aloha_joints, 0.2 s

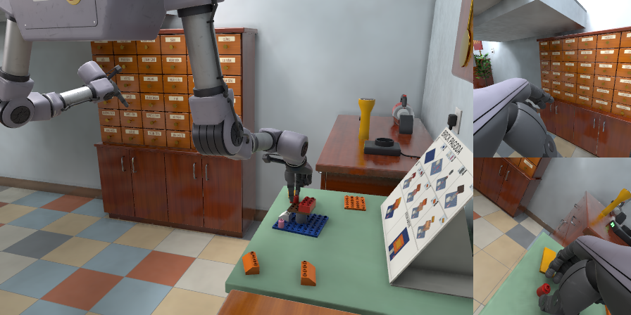R joints 1 5 80 15 -42 -15, 480 -293 28, 3 0 -100, 99 16 3, 26, tips 15 26 124, 22 67 125, 5 67 126, -11 40 66, -27 38 60. L joints -9 24 110 -22 -48 92, 512 436 294, 66 -9 -75, -46 -83 -31, 96, tips 15 12 123, 26 -105 124, 5 -106 125, -16 -106 122, -40 -102 103. Torso joints 650. Base. Camera -622 -661 496, 85 44 -29, 46 -89 -1
[-0.165, 0.415, 1.912, -0.386, -0.836, 1.598, 1.00, 0.015, 0.012, 0.123, 0.026, -0.105, 0.124, 0.005, -0.106, 0.125, -0.016, -0.106, 0.122, -0.040, -0.102, 0.103, 0.015, 0.093, 1.388, 0.256, -0.741, -0.256, 0.27, 0.015, 0.026, 0.124, 0.022, 0.067, 0.125, 0.005, 0.067, 0.126, -0.011, 0.040, 0.066, -0.027, 0.038, 0.060, 0.650, 0.000, 0.000, 0.000]

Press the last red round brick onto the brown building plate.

[-0.164, 0.414, 1.911, -0.385, -0.836, 1.597, 1.00, 0.015, 0.012, 0.123, 0.026, -0.105, 0.124, 0.005, -0.106, 0.125, -0.016, -0.106, 0.122, -0.040, -0.102, 0.103, 0.023, 0.092, 1.357, 0.261, -0.718, -0.266, 0.17, 0.015, 0.031, 0.124, 0.022, 0.062, 0.125, 0.005, 0.062, 0.126, -0.011, 0.040, 0.066, -0.027, 0.038, 0.059, 0.650, 0.000, 0.000, 0.000]
